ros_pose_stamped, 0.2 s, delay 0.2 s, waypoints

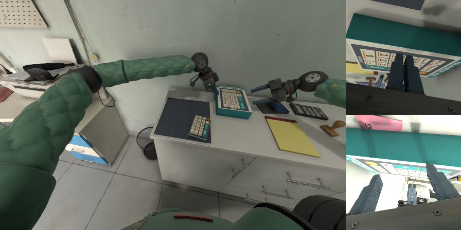R 616 -518 88, 42 67 -62, -91 26 -33, 70. L 673 -324 92, -9 -60 -79, 95 -28 10, 4. Camera 140 -15 465, 71 -7 -70, -11 -99 0
right_pose: {position: {x: 0.6158, y: -0.5178, z: 0.0885}, orientation: {x: -0.594, y: 0.675, z: 0.123, w: 0.420}}
right_gripper: {position: 0.0696}
left_pose: {position: {x: 0.6729, y: -0.3239, z: 0.0922}, orientation: {x: 0.767, y: 0.554, z: -0.226, w: 0.229}}
left_gripper: {position: 0.0036}

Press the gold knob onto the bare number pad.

right_pose: {position: {x: 0.6299, y: -0.5355, z: 0.0676}, orientation: {x: -0.559, y: 0.710, z: 0.196, w: 0.381}}
left_pose: {position: {x: 0.7005, y: -0.3190, z: 0.0720}, orientation: {x: 0.765, y: 0.558, z: -0.228, w: 0.228}}
left_gripper: {position: 0.0068}
